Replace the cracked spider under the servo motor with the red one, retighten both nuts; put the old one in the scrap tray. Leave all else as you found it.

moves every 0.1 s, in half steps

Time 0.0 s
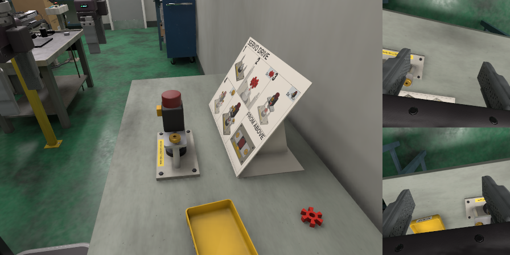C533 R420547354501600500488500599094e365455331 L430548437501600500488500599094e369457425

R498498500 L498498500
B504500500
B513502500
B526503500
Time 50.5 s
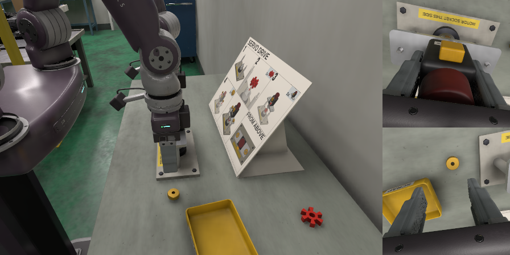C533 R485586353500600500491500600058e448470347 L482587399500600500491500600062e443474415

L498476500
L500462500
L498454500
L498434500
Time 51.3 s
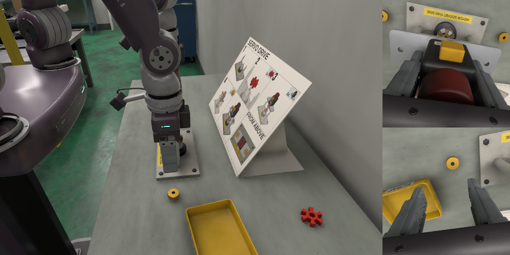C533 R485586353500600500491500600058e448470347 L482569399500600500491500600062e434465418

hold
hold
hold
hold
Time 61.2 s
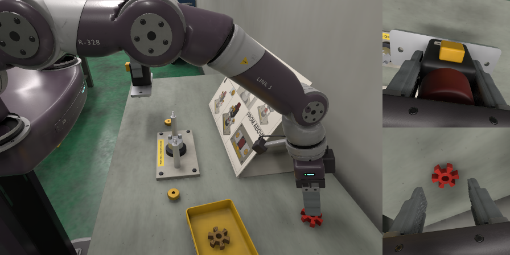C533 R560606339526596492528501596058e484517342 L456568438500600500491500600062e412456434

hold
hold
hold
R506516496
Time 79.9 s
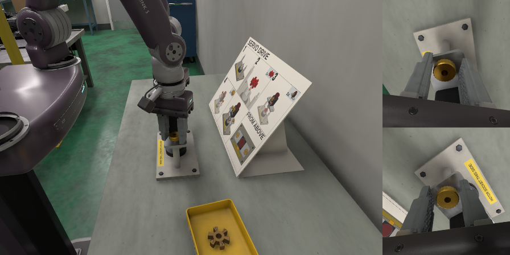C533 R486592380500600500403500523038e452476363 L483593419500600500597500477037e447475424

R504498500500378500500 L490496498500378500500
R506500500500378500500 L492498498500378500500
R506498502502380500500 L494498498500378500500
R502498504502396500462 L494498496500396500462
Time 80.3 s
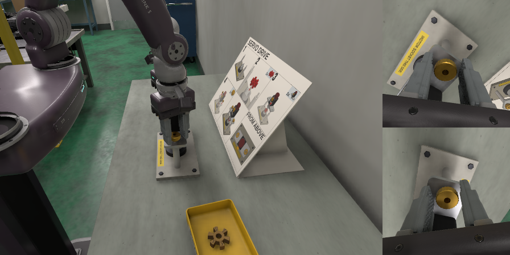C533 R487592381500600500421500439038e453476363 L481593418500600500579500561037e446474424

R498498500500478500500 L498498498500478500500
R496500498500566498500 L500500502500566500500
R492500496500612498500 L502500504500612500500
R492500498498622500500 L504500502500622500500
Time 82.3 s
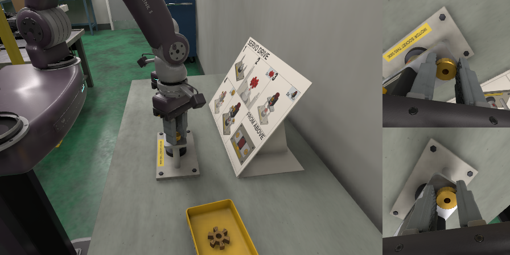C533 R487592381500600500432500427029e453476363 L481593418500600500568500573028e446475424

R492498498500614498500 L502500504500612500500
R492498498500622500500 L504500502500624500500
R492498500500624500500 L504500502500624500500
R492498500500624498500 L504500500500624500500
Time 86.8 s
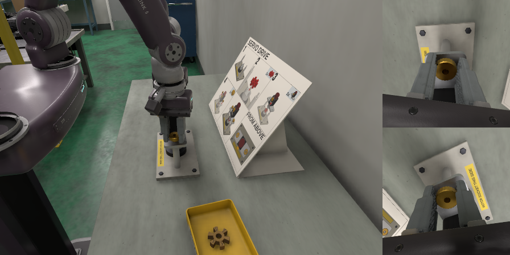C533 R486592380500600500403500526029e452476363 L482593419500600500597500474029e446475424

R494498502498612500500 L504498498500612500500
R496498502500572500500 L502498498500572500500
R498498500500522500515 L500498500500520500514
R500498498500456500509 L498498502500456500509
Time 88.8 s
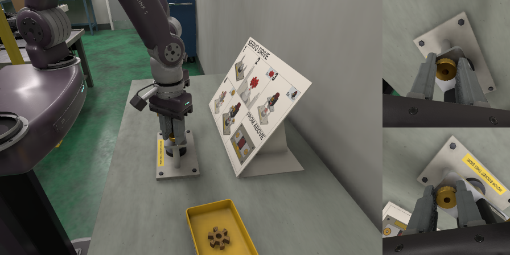C533 R485592381500600500422500563028e452476363 L483593418500600500578500437029e447476424

R498498500500520500515 L500498498500520500515
R500498498500456500509 L496498502500456500509
R502498496500406500500 L494500502500406500500
R504500496500382500500 L492500502502382500500
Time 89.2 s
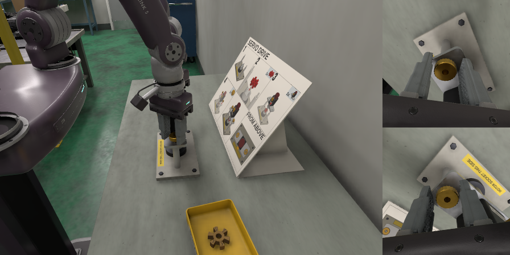C533 R485592381500600500410500544037e452476363 L483593419500600500589500455038e447476425

R504500498502378500500 L492498500502376500500
R504498500502376500500 L492498500502376500500
R504498502500376500500 L492498498500378500500
R504498504500378500500 L492498496500378500500
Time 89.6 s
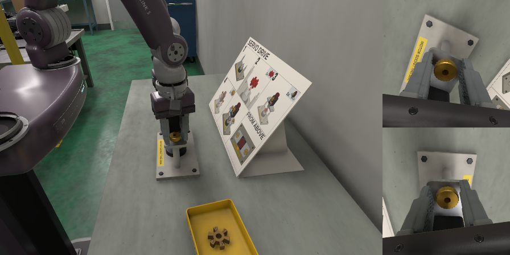C533 R487592380500600500405500468037e453477363 L482593419500600500595500532038e446475424

R502498504500396500462 L494498496500396500462
R498498500500478500500 L498498498500478500500
R496498496500568498500 L502498502500566500500
R494498496500612498500 L504498502500612500500
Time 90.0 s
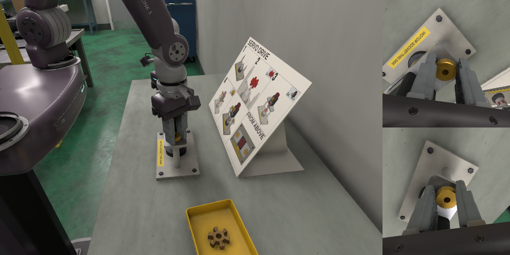C533 R487592381500600500420500440028e453477363 L481593418500600500580500560029e446475424

R494498496500622498500 L504498502500622500500
R492498498500622498500 L504498500500622500500
R492498500500624500500 L504498500498622500500
R492498500500622500500 L504498498498622500500
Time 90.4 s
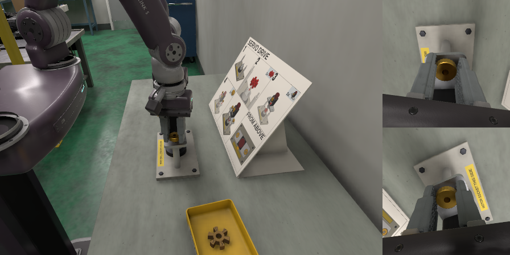C533 R486592381500600500403500525028e452476363 L482593419500600500597500475029e446476425

R494498502500612500500 L504498496500614500500
R496498500500572500500 L502498498500574500500
R498498500500520500515 L500498498500520500515
R500498498500456500510 L496498500500456500509
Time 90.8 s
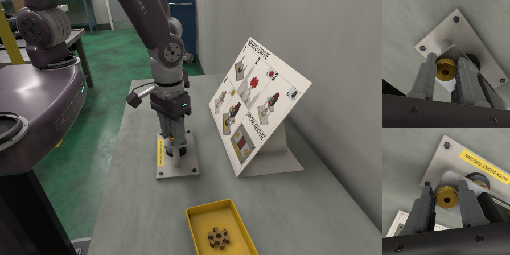C533 R485592381500600501430500571033e452476363 L483593418500600500570500428029e447476424

R502498496500406500500 L494498502500404500500
R504500496500382500500 L492498504502380500500
R504500498500378500500 L490498502502378500500
R504498500500378500500 L490500498500378500500
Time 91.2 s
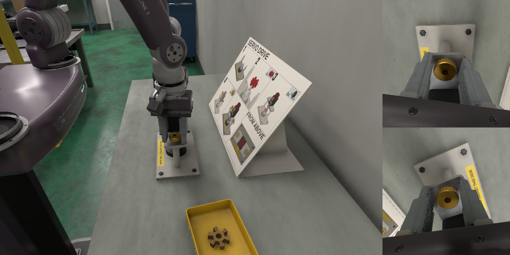C533 R486592380500600500400500501038e452477363 L482593419500600500600500499038e446475425

R504498502500378500500 L492500496500378500500
R504498504502378500500 L494498496502380500500
R502498504502396500462 L496498496502396500462
R498498500500478500500 L498498498500478500500
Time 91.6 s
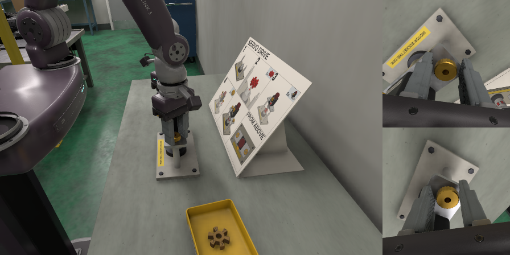C533 R487592381500600500433500425028e453477363 L481593418500600500567500574029e446475424

R496498498500566498500 L500498502500566500500
R494498496500614498500 L502498504498612500500
R492498496498624500500 L504498502498622500500
R492498498498624500500 L504498502500624500500
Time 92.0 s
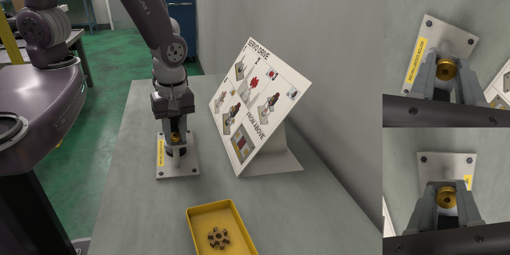C533 R486592380500600500402500481028e452477363 L482593419500600500598500519029e446476425

R492498500498622498500 L504498500500624500500
R492498502500620500500 L504498498500620500500
R494498502500614500500 L504498498500612500500
R496498502500572500500 L502498498500572500500
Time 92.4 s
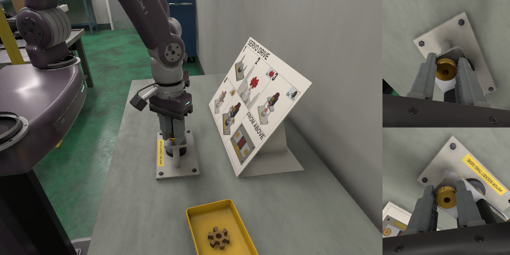C533 R485592381500600500416500555028e452476363 L483593418500600500584500445029e447476424

hold
R498498500500504500500 L500498500500504500500
hold
hold
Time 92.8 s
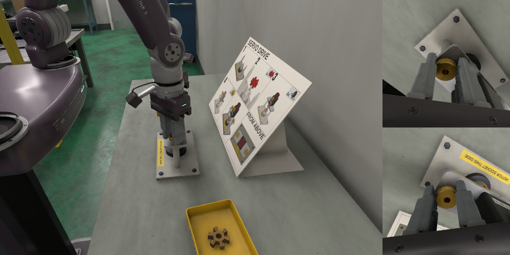C533 R485592381500600500430500571028e452476363 L483593418500600500570500428029e447476424

R502498498500452500514 L496498502500450500514
R504498496500402500510 L494498502500402500509
R504500498502380500500 L494498502500380500500
R504500498502378500500 L492498502502378500500
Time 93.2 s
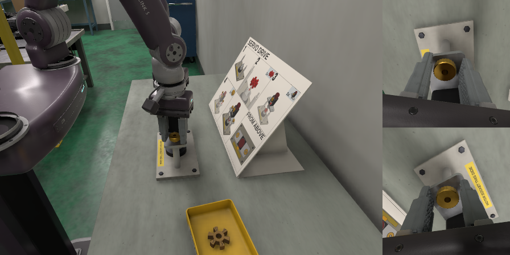C533 R486593380500600500401500512038e452476363 L483593419500600500599500488038e446476425

R504498500500378500500 L490498500502378500500
R504498500500378500500 L492498496500378500500
R502498502500378500500 L494498496500378500500
R502498504500394500462 L494498496500394500462
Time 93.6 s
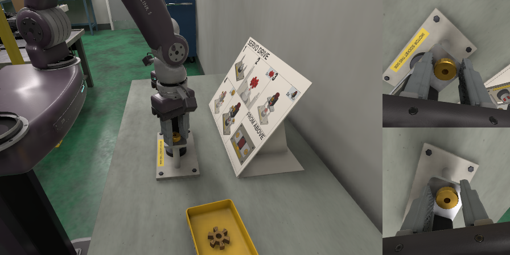C533 R487592381500600500427500431038e453477363 L481593418500600500573500569037e446475424

R498498502500476500500 L496500498500476500500
R496500498500566498500 L500500502500566500500
R494500496500614498500 L502500504500614500500
R492500496500624498500 L504500502500624500500
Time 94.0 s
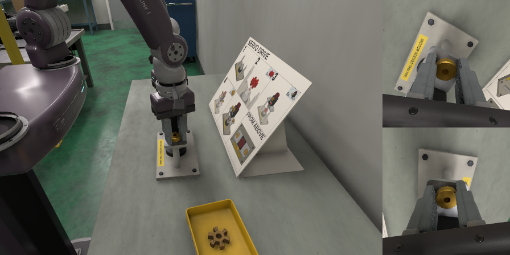C533 R487592381500600500409500459028e453477363 L482593419500600500592500540029e446475424

R492500498500622500500 L504500502500622500500
R492498500500622500500 L504500500500622500500
R492498502500622500500 L504500498500620500500
R494498502500614500500 L504500498500614500500
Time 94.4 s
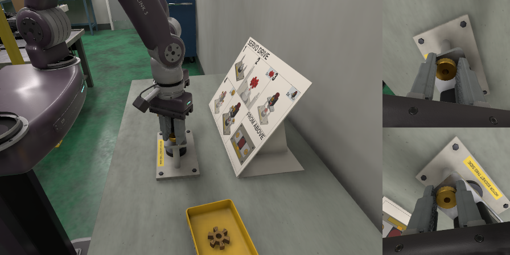C533 R485593381500600500417500555028e452476363 L483593418501600500584500445029e446476424

R496498502500572500500 L502500498500574500500
R498498500500522500515 L500500500500522500515
R500498498500456500510 L498498502500456500509
R502498496500406500500 L494498502500404500500
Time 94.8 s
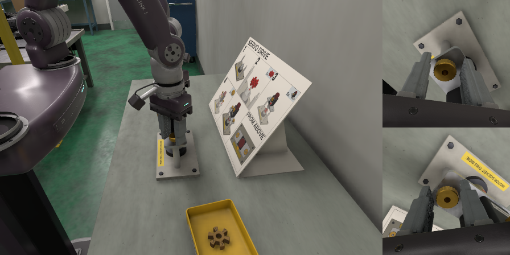C533 R485592381500600500416500554038e452476363 L483593419500600500584500446038e447476424

R504498496500382500500 L492498502500382500500
R504498498500376500500 L490498500500378500500
R504500500500378500500 L492498498500378500500
R504500502500378500500 L492498498502378500500
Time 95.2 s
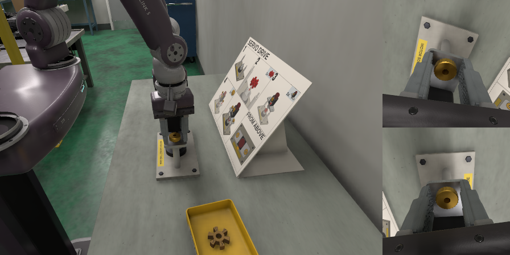C533 R486593380500600500405500468038e453477363 L482593419501600500595500532038e446475425

R504498504502380500500 L492500496502380500500
R502498504502394500462 L494500496500394500462
R498498500500476500500 L498498498500476500500
R496500498500566498500 L500498502500566500500
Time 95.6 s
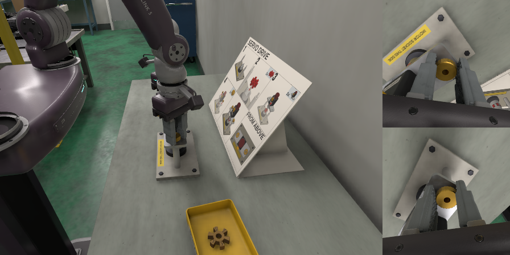C533 R487592381500600500427500432028e453477363 L481593418500600500574499567029e446475424

R494500496500614498500 L502498504498612500500
R492500496498624500500 L504498502498622500500
R492500498498622500500 L504498502500624500500
R492500500498622500500 L504498500500622500500
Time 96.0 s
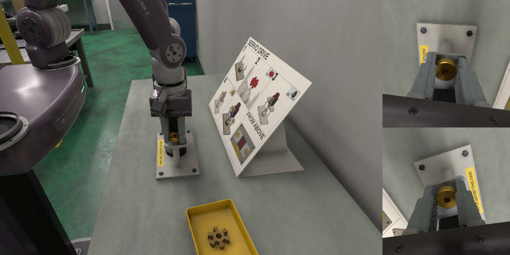C533 R486593380500600500401500514028e452477363 L482593419500600500599500485029e446476425

R492500502498622500500 L504498498500622500500
R494500502500612500500 L504498498500612500500
R496500502500572500500 L502498498500574500500
R498498500500520500515 L500498500500520500514
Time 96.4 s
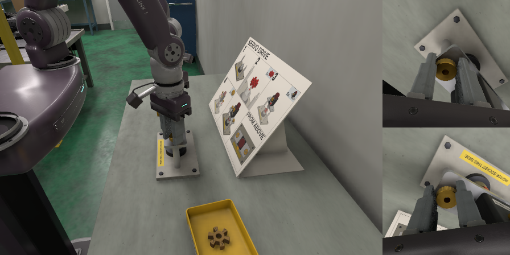C533 R485593381500600500429500571028e452477363 L483593418500600500570500428029e447476424

R500498498500456500510 L498498502500456500509
R502498496500406500500 L494498502502406500500
R504500496500384500500 L492498502502382500500
R504498498502378500500 L492498500500376500500
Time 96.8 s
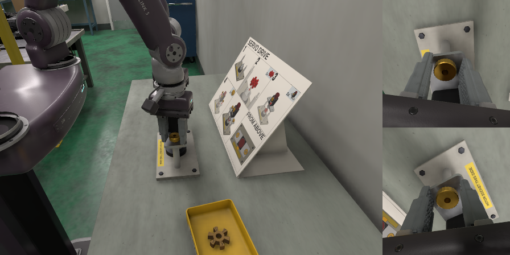C533 R486593380500600500401500512038e452477363 L482593419500600500599500488038e446476424

R504498500502376500500 L492498500500376500500
R504498502500378500500 L492498498502378500500
R504500504500378500500 L492498496502380500500
R504498504500396500462 L494500496500396500462
